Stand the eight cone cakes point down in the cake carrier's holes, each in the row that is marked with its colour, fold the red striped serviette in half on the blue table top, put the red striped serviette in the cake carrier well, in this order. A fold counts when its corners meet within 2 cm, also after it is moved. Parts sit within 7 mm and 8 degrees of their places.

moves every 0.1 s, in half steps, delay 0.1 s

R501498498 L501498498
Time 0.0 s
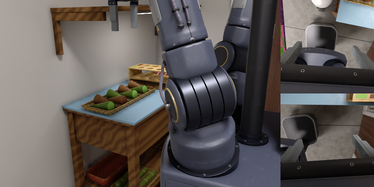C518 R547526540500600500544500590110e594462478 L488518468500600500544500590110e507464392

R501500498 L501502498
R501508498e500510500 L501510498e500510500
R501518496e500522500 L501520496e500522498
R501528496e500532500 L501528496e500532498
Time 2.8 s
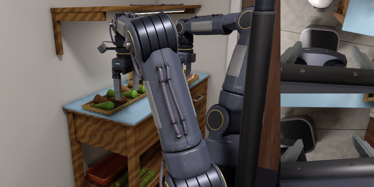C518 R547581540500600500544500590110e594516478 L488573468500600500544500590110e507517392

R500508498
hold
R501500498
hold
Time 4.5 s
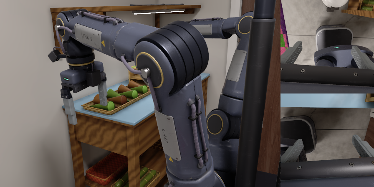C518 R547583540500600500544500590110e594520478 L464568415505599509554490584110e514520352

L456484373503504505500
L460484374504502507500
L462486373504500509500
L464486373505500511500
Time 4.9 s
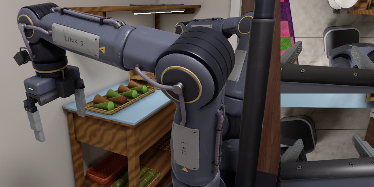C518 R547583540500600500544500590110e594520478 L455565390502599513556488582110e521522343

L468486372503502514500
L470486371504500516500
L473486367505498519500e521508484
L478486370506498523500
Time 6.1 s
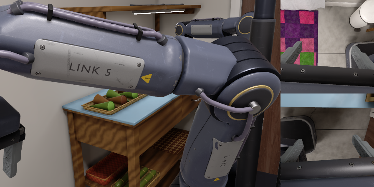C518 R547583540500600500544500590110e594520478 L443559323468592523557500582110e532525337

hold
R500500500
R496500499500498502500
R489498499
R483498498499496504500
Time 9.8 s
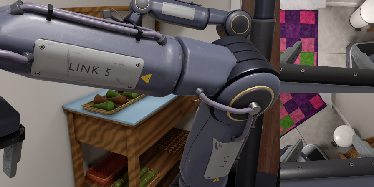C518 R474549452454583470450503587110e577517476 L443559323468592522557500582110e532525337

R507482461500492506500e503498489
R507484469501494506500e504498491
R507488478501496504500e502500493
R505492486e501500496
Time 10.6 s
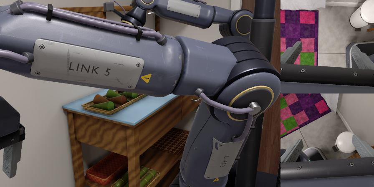C518 R475544441451581467444501583110e578517473 L443559323468592522557500582110e532525337

hold
B500499499
B501494497
B502487494
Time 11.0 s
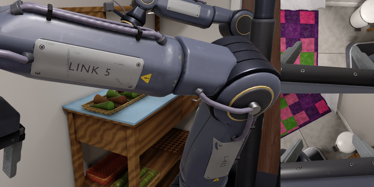C518 R475544441452581467444501583110e578517473 L442559323468592522558500582110e532525337

B503479491
B503471487
B504465483
B505459480
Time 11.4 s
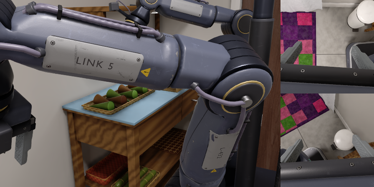C518 R479544452451581468446501584110e583517481 L443559335469592523560500580110e533525346

B506452477
B506448476
B506443473
B506437471
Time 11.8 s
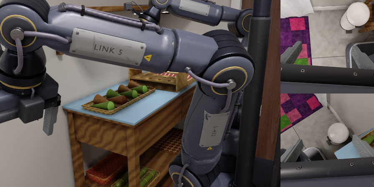C518 R488544476449581471452501588110e594517498 L445559362470592525565500576110e535525367

B507435469
B508431467
B508430467
B507429467
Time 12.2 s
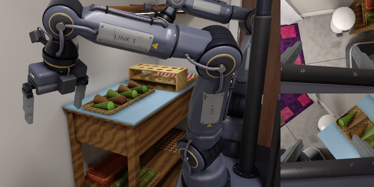C518 R505544510446581476460501592110e612517522 L451559400473592528572500570110e541525397

B507428466
B507428466
B508430467
B507432468
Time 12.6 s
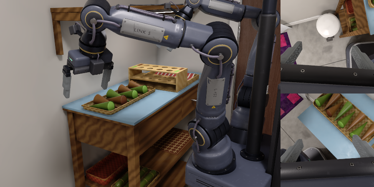C518 R523544540444581481469501595110e634517545 L460559436475592530578500563110e551525428

B507436470
B507439471
B507442472
B506447475
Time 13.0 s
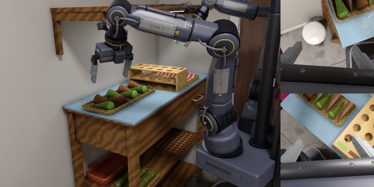C518 R549544574443581487479501598110e656517565 L474559477479592533584500555110e563525456

R501500498502500500500 B505452477
B504458480
B504466484
R499498496 B504471487
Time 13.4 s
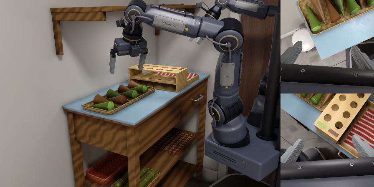C518 R566544593442581491485500599110e674517578 L485558501481592534587500549110e573525476

B503479490
B502486493
hold
hold
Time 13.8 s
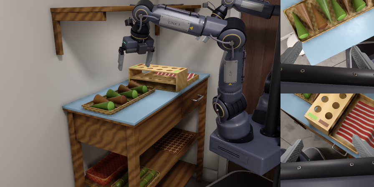C518 R576544603442581493489500599110e682517584 L492558514482592535589500546110e578525485

hold
hold
hold
hold
hold
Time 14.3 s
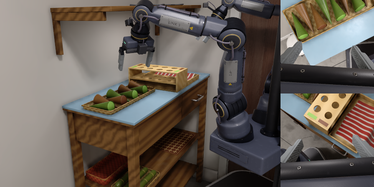C518 R577544604442581494489500599110e683517584 L493559515482592535589500546110e578525485

R499500504
R494500510e492500508
R491500513e489500515
R490500519502498500500e486500518
R489500521e484500520
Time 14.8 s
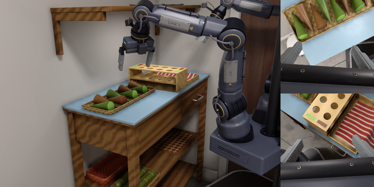C518 R575544605442581494489500599110e681516585 L493559515482592535589500546110e578525485

R489500523e485502524
R490498525e485502524
R492498525498500500500e489502523
R495498520e493502520
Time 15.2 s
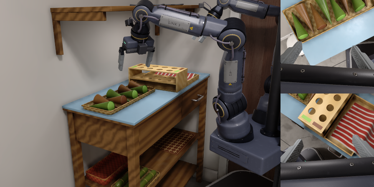C518 R572544610442582494488499599110e678517590 L493559515482592535589500546110e578525485

R498498517499500502500e496502516
R499498511e498502509
hold
hold
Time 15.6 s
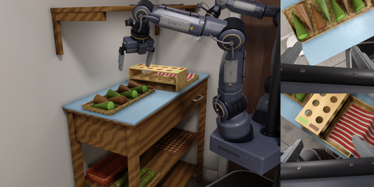C518 R571544614442581493488500599110e677517593 L493559515482592535589500546110e578525485

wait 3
R504498499
hold
R504498501
hold
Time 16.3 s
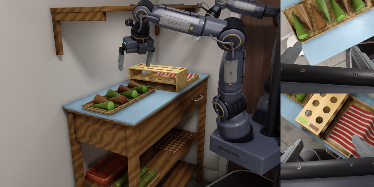C518 R571544614442581493488500599110e677517593 L493559515482592535589500546110e578525485

hold
L506512515499494504460
L511528536498488507460
L517546568495482512460
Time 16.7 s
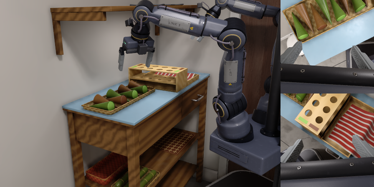C518 R571544614442581493488500599110e677517593 L493559515482592535589500546110e579525484

L519560594491474515460
L514560612488470511462
L505552620489468505500
L495544627489468497500
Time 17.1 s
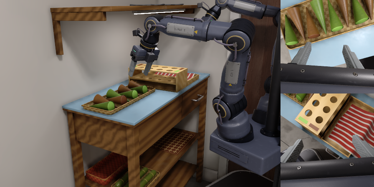C518 R571544614442581493488500599110e677517593 L496570531469592526580510559069e583525483

L487534629491470490500
L480528635491472482500
L475520630492474475500
L475518624495478464500
